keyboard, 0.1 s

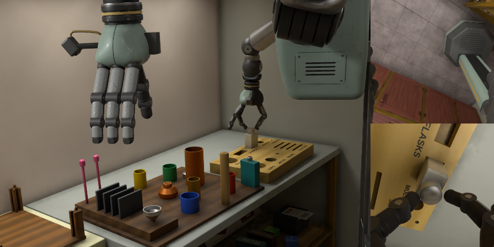R 236 471 1833, -4 100 0, -98 -4 18, 28, tips 0 -24 144, 23 81 144, 0 21 146, -23 80 144. L -92 167 718, 0 100 0, 24 0 97, 126, tips 0 76 145, 23 -74 147, 0 -74 147, -23 -74 147. Base. Camera 599, -1 24 97, 100 5 0

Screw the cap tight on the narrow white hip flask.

R> a7 r11 s2 q3 z10 index 0 2 -1 ring 0 2 -1
